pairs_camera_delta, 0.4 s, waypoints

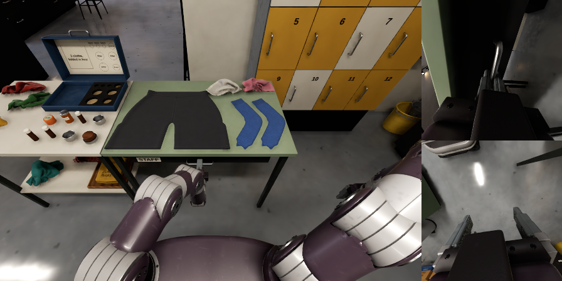R 504 256 696, 0 64 77, 0 -77 64, 94. L -59 119 1023, -1 -65 76, 0 76 65, 11. Base. Head 0 50. Camera 888, 0 -64 -77

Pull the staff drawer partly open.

R: position x=+0 y=+1 z=-1 rotation rx=+0.1 ry=+0.0 rz=+0.0 | L: position x=+1 y=+86 z=-67 rotation rx=-11.9 ry=+0.5 rz=-0.1 grip=-11 | base forward=+0 left=+0 turn_left=+0.0
